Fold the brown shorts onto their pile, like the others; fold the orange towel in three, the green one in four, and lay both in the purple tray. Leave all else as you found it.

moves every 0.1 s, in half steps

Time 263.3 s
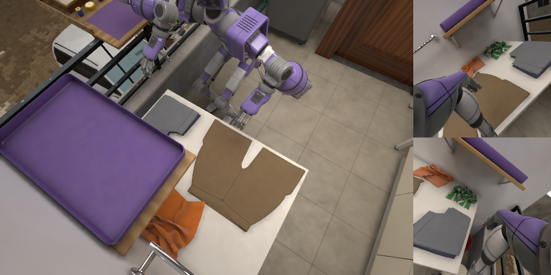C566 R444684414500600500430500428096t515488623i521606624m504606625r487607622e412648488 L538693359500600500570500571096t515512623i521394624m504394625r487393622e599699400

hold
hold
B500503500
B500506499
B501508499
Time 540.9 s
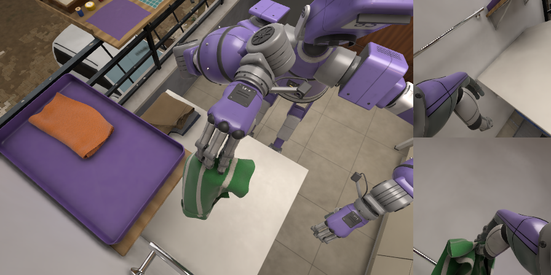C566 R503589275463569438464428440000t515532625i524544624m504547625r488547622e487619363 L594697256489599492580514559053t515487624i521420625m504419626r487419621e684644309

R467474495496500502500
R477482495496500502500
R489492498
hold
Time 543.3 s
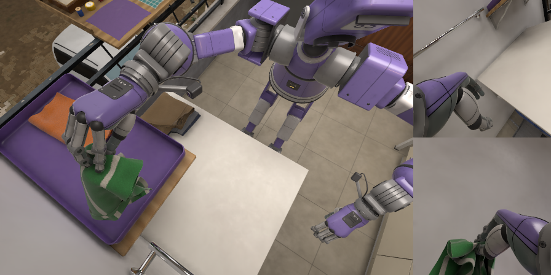C566 R455582274458561433468421448000t515532625i524544624m504547625r488547622e478623375 L594697256489599492580514559053t515487624i521420625m504420626r487419621e684644309

R439510496496500502500
R437510495
R437512495496500502500
R440514494
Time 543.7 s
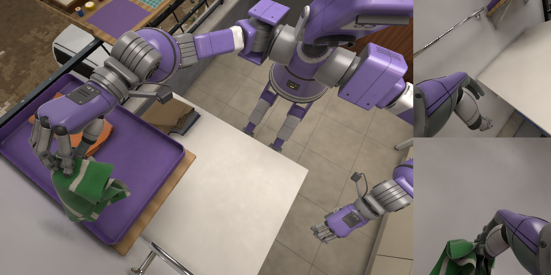C566 R440584273458559431469419450000t515532625i524544624m504547625r488547622e477624375 L594697256489599492580514559053t515487624i521420625m504419626r487419621e684644309

R446514494497500503500
R452512494
R463508496
R476506497497502500500
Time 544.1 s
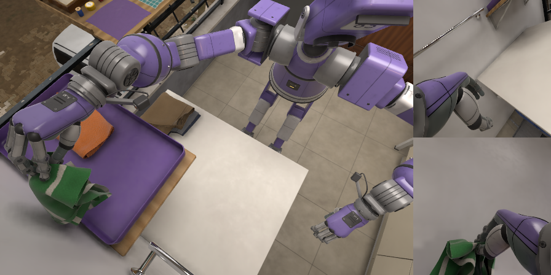C566 R430587272457558431470419450000t515532625i524544624m504547625r488547622e478624373 L594697256489599492580514559053t515487624i521420625m504419626r487419621e684644309

R489502498
R496502499
hold
hold
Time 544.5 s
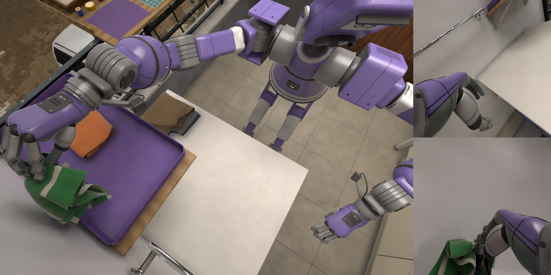C566 R428587271457557430470418452000t515532625i524544624m504547625r488547622e479624373 L594697256489599492580514559053t515487624i521420625m504419626r487419621e684644309

hold
hold
hold
hold
R496512496
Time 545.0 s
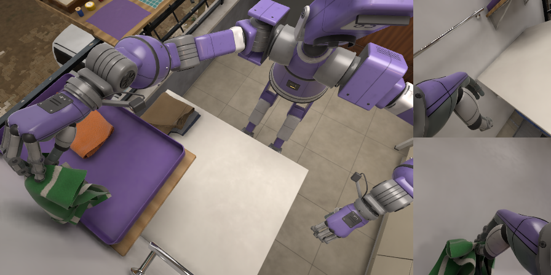C566 R428587271457557430470418452000t515532625i524544624m504547625r488547622e479624373 L594697256489599492580514559053t515487624i521420625m504419626r487419621e684644309

R491522492
R490532491 L500500500
R495530493
R501530501
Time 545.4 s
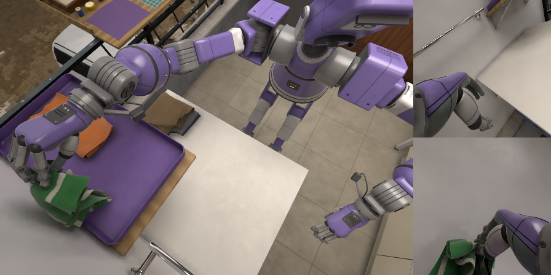C566 R426593270457557430469418451000t515532625i524544624m504547625r488547622e478627372 L594697256489599492580514559053t515487624i521420625m504420626r487419621e684644309

R506526511
R514526523503500500500
R520524532504498498500e475520539
R524524536506498497500
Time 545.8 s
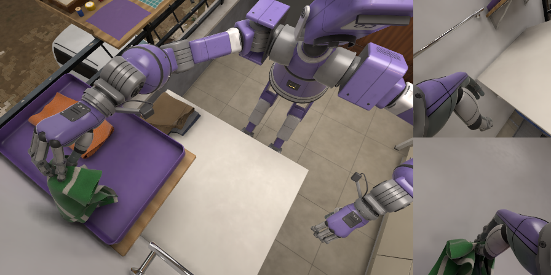C566 R430599275457559431469419450000t515532625i524544624m504547625r488547622e474633379 L594697256489599492580514559053t515487624i521420625m504420626r487419621e684644309

R524524536507500495500
R521526530508500494500
R517524526508500494500
R509514514
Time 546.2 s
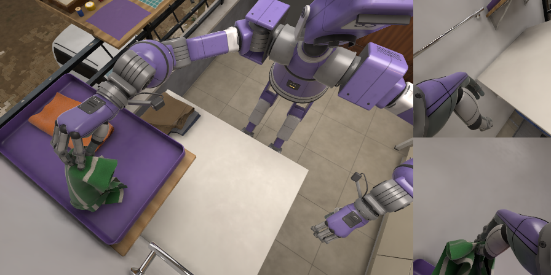C566 R434604281459564434466423446000t515532625i524544624m504547625r488547622e471637386 L594697256489599492580514559053t515487624i521420625m504419626r487419621e684644309

R503506506
hold
hold
hold
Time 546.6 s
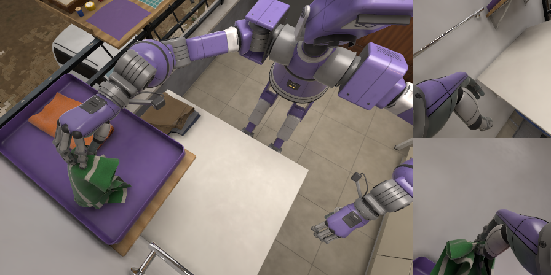C566 R434605281460564435466423446000t515532625i524544624m504547625r488547622e470637386 L594697256489599492580514559053t515487624i521420625m504420626r487419621e684644309

hold
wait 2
R501506501
R504514504
R508520510501500499500
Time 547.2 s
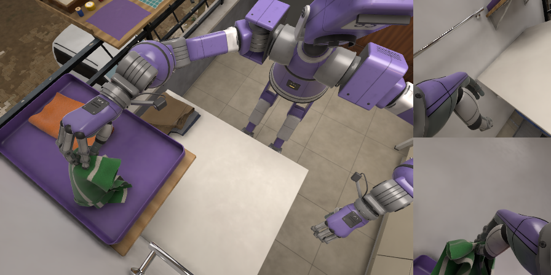C566 R435607282460564435466423446000t515532625i524544624m504547625r488547622e470638387 L594697256489599492580514559053t515487624i521420625m504419626r487419621e684644309

R511520515506500497500
R514520521507500495500
R515520525507500495500
R515522525507500495500
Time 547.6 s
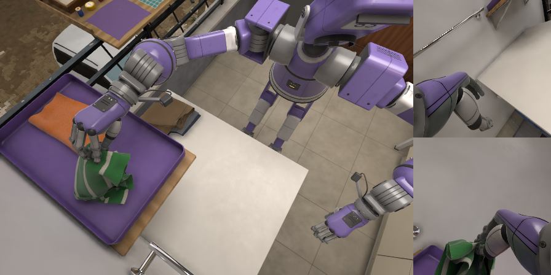C566 R438611287461568438464427442000t515532625i524544624m504547625r488547622e469640391 L594697256489599492580514559053t515487624i521420625m504419626r487419621e684644309

R514524523510498495500
R512528519511498494500
R509530514512500492500
R508536510514500491500
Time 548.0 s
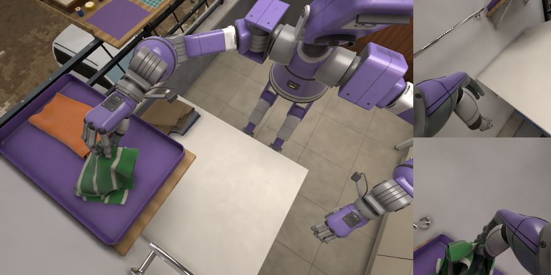C566 R440617291465575443461433437000t515532625i524544624m504547625r488547622e468641395 L594697256489599492580514559053t515487624i521420625m504419626r487419621e684644309

R506538508515500489500
R505536507514500491500
R505530507512500492500
R503518503
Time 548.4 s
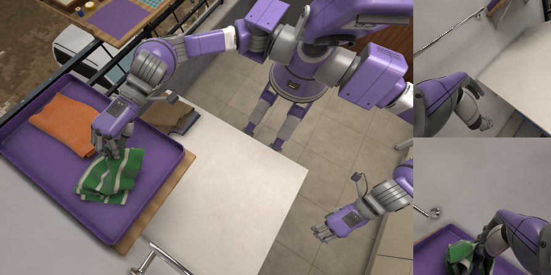C566 R441625292470581450457442431000t515532625i524544624m504547625r488547622e468642396 L594697256489599492580514559053t515487624i521420625m504420626r487419621e684644309

R501508501504500498500
hold
hold
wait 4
R503500503501500499500e499494504
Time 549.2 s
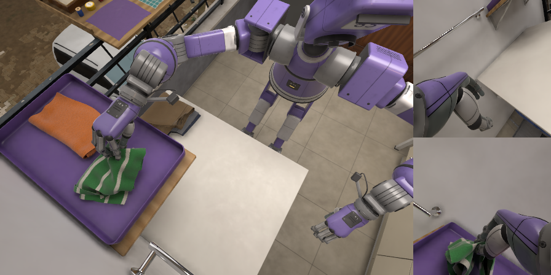C566 R442625292470582451457443430000t515532625i524544624m504547625r488547622e468642395 L594697256489599492580514559053t515487624i521420625m504419626r487419621e684644309

R506502508503500497500e498492509
R511502515506500497500
R515504522508500497500
R518506525511500494500
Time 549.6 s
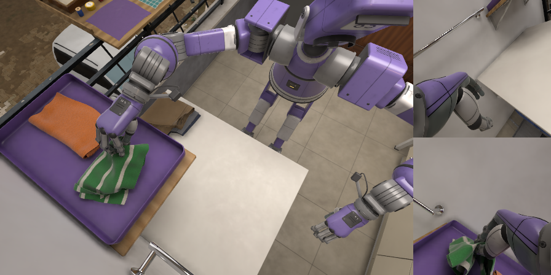C566 R444626295472584454456446428000t515532625i524544624m504547625r488547622e467641397 L594697256489599492580514559053t515487624i521420625m504419626r487419621e684644309

R520508529512500492500
R521506527512500492500
R523506529512500492500
R521506530512500492500
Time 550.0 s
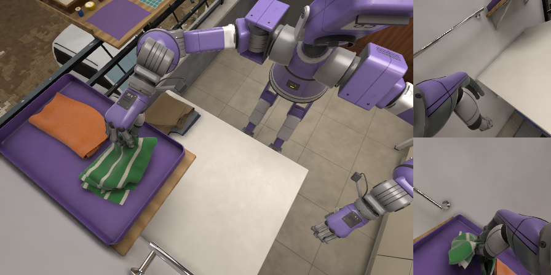C566 R448627301476589461453454424000t515532625i524544624m504547625r488547622e467639400 L594697256489599492580514559053t515487624i521420625m504419626r487419621e684644309

R520506529512500492500
R523506529514500491500
R521508527514500491500
R520506526512500492500
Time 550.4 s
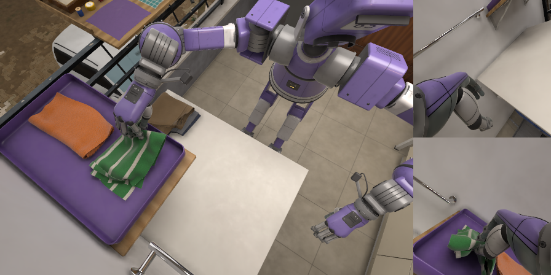C566 R453629308482594471451465420000t515532625i524544624m504547625r488547622e467638402 L594697256489599492580514559053t515487624i521420625m504420626r487419621e684644309

R517506523511500494500
R511504518508500494500
R508502512
R503502506503500497500
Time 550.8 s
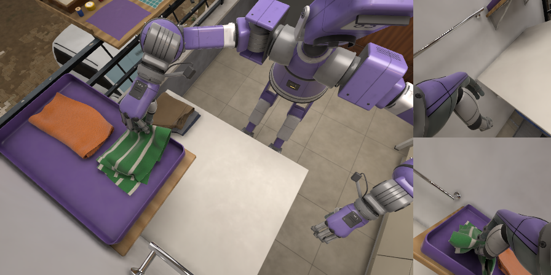C566 R456630312485596476449472419000t515532625i524544624m504547625r488547622e466637403 L594697256489599492580514559053t515487624i521420625m504420626r487419621e684644309

hold
R501500499
hold
hold
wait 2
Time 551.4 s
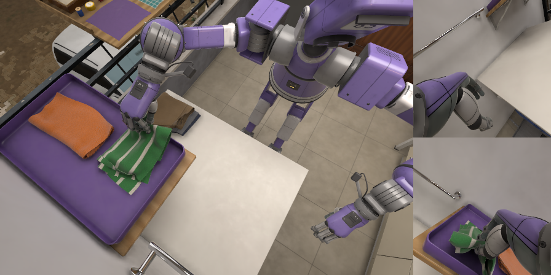C566 R456630312486596476449473418000t515532625i524544624m504547625r488547622e466637402 L594697256489599492580514559053t515487624i521420625m504420626r487419621e684644309

R497500497
R494502492
R491504486
R488506484
